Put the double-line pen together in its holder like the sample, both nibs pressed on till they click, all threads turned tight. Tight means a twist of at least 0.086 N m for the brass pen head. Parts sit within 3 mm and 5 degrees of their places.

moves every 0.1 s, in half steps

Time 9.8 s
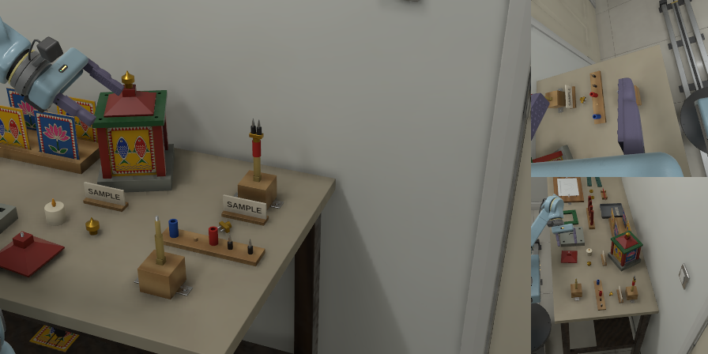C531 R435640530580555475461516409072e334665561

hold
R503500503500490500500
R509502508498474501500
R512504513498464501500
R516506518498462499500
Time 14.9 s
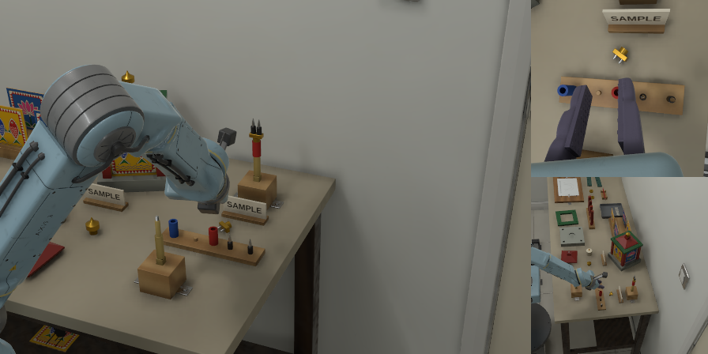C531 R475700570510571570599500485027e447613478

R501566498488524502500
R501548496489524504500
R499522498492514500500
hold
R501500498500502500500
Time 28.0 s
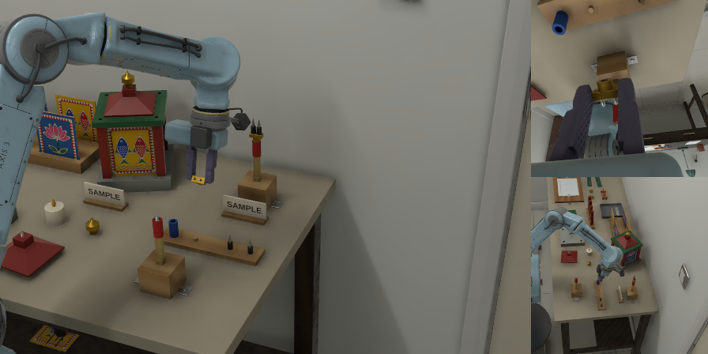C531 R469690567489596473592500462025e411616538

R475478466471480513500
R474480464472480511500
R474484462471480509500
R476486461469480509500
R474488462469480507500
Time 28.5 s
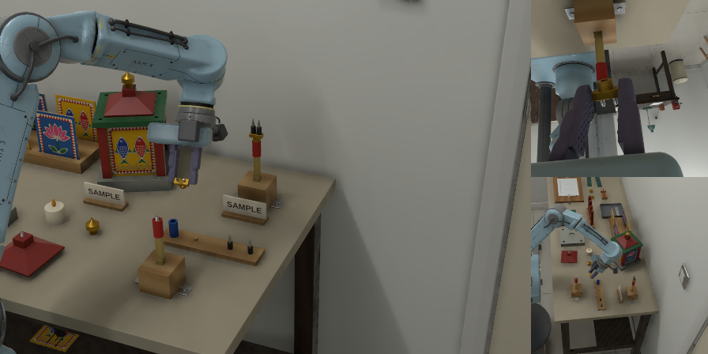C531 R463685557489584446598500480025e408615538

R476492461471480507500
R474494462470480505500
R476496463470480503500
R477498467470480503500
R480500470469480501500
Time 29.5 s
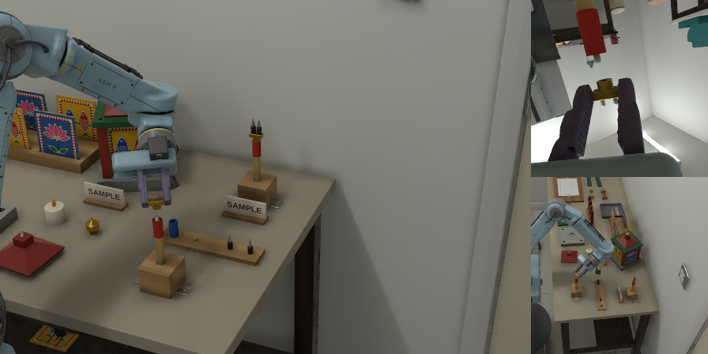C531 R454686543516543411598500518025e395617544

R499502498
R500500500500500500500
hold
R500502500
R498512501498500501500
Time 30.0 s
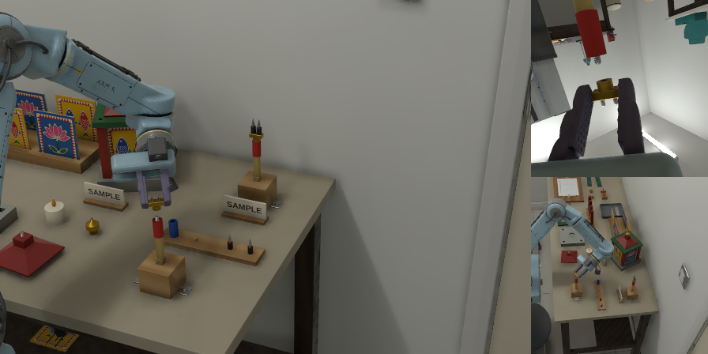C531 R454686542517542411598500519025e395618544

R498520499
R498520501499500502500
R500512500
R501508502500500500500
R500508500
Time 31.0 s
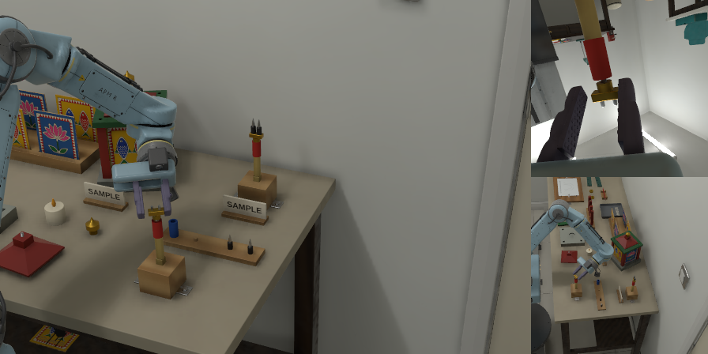C531 R454691542517541410598500519032e396620547

hold
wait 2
R502498501
R505496503
R505494503
R502492501500498500500
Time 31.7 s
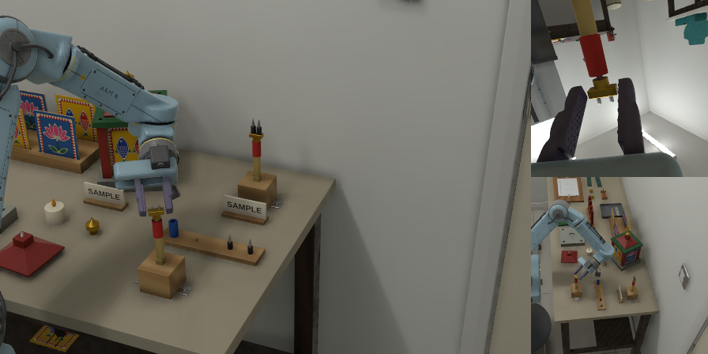C531 R455690543517541410598501519032e396620547

R501490502509488501500
R501490502518476505500
R501488502521472506500
R499488504521470506500
R499486504519470509500
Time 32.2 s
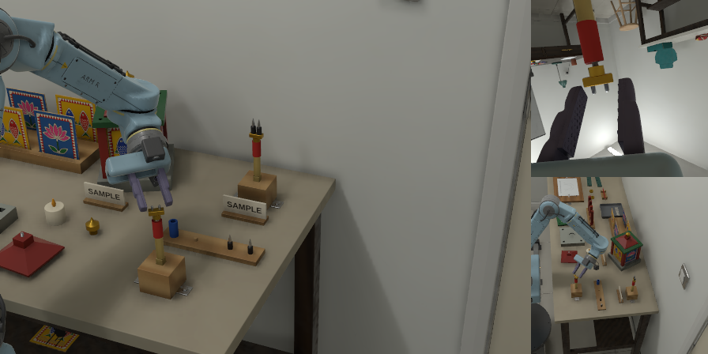C531 R455686544534556424591500541032e393611536

R499484504519472509500
R502482506520470511500
R499480504518470511500
R499480502519470513500
R497480505517472514500
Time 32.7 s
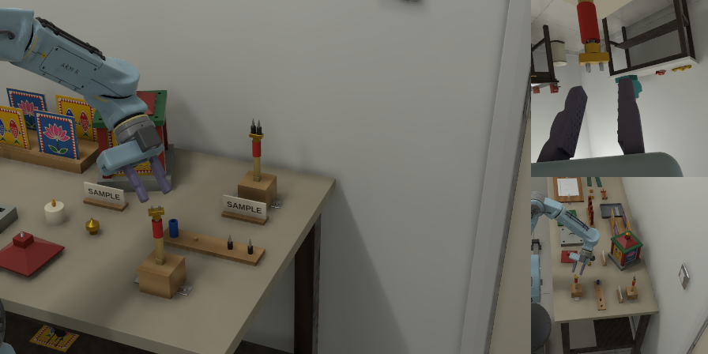C531 R455681545545572446577501564032e392602519

R499478502517472514500
R499478502515470516500
R496478501515470516500
R494480502514472517500
R494482500512472517500
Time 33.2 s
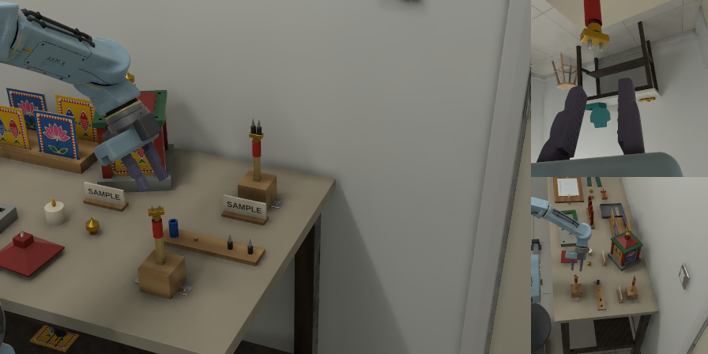C531 R454676546545583467558501581032e392596501

R493488498512470517500
R493500496512470519500
R494514495510472520500
R495518497508472520500
R496518499508472520500
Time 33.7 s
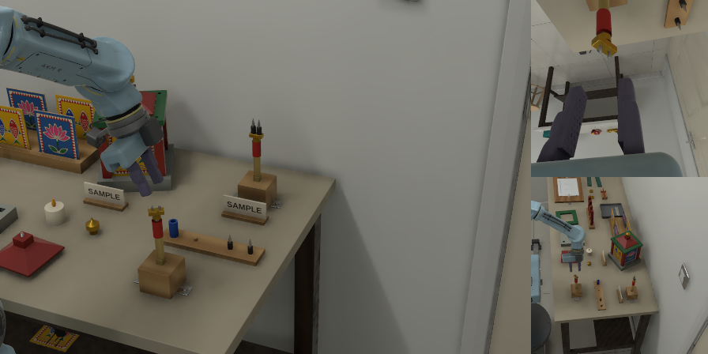C531 R452677545534593488531501595032e393594491

R498516501506470521500
R498516501506470521500
R498516499505470522500
R498514499503472522500
R496512501501470523500
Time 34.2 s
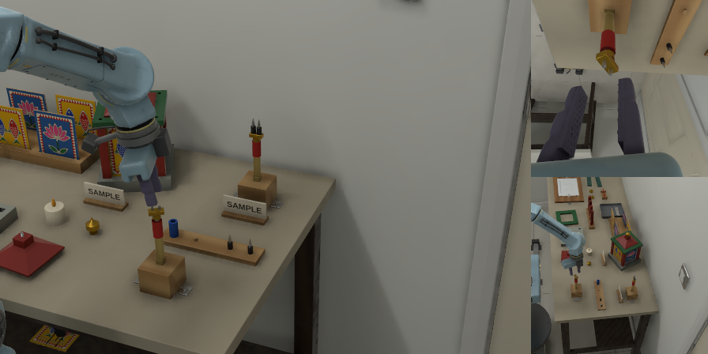C531 R451681545516599499504500600032e394594491

R496512499501470523500
R498510499500470521500
R498508501500472519500
R498508501498484513500
hold
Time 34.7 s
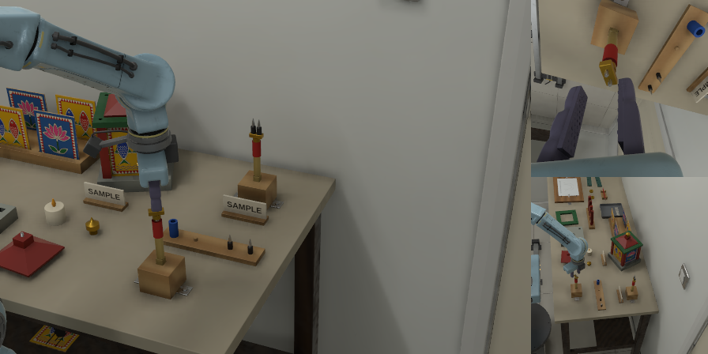C531 R451684545500600500483500599032e397595496

R500502500
hold
R500502500
hold
R500502500
R500510500
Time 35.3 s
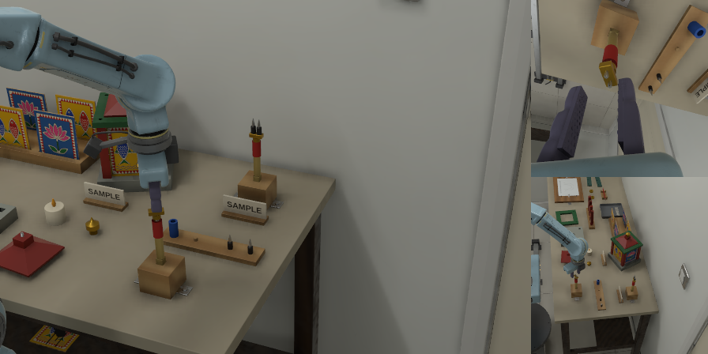C531 R451684545500600500483500599032e397595497

R498518499
R498524499
R500522500
R511514501
R519506500
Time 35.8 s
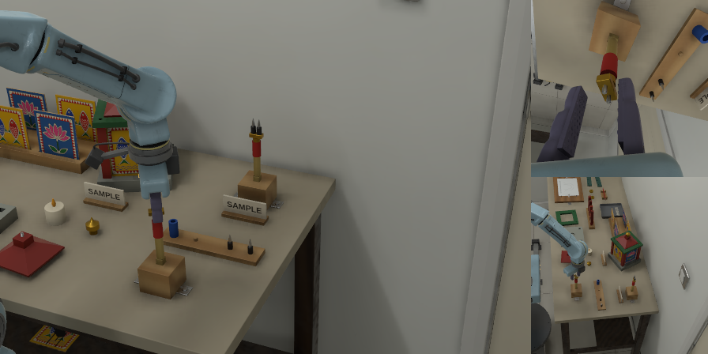C531 R451689545500600500483500599032e398596499

R519502494
R515500487
R512498478
R506500473500498500500
R497500470
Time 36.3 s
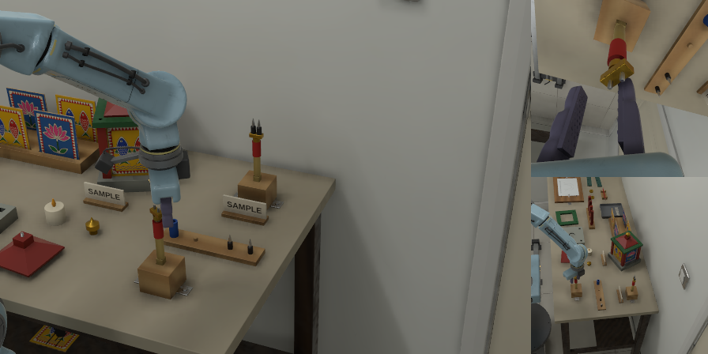C531 R455689542500600500483500598032e399596499

R487500479
R475500487
R464500492
R465500502
R478500511
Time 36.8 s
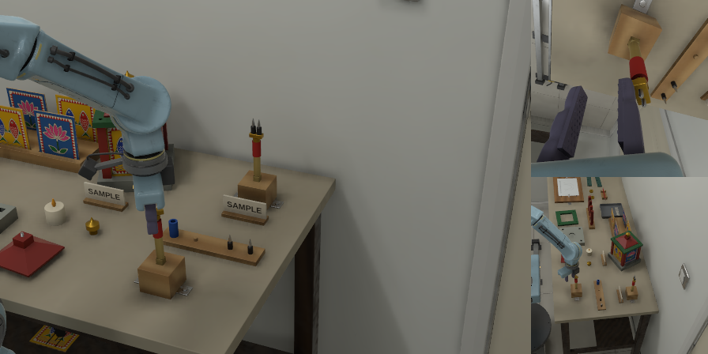C531 R449689538500600500482500598032e396595493

R489500520
R494500527
R502500529
R510500520
R525500513
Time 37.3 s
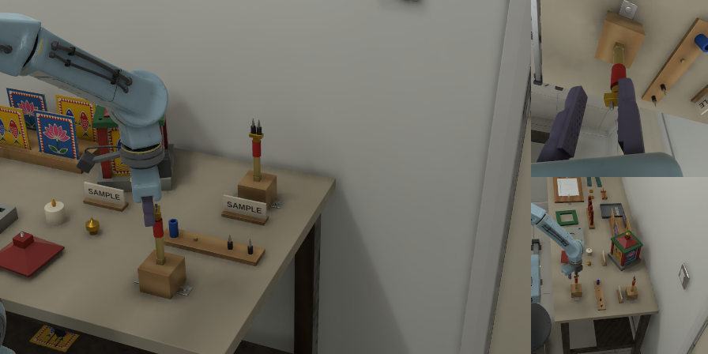C531 R448689543500600500482501598032e397595497

R536500508
R533500498
R522502489
R511500480
R506500471
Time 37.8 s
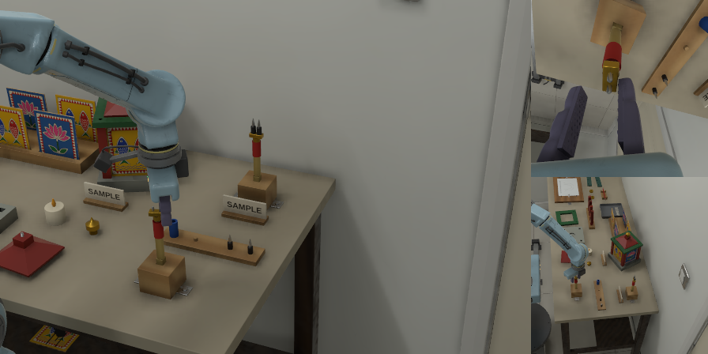C531 R455689543500600500482500598032e400596500

R497500470
R489500478
R476500489
R464500492
R465500500
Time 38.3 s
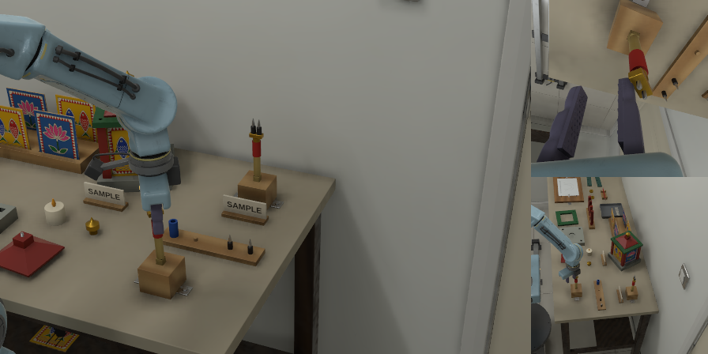C531 R450689537500600500482500598032e397595494

R478500511
R488500522
R494500529
R502500527
R507500517
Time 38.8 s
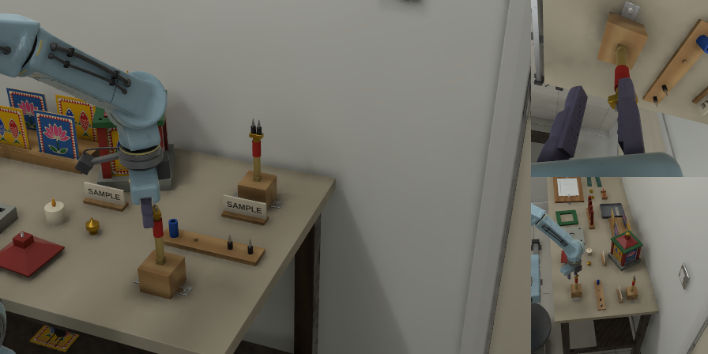C531 R447690542500600499482501598032e397595496

R507500508
R503502503
hold
hold
R520500502
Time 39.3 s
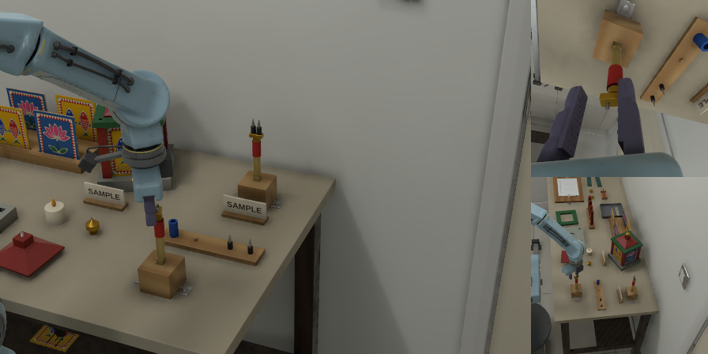C531 R448690544500600500482500598032e397596497

R535500504
R535500498
R522500489
R513500479
R508500472
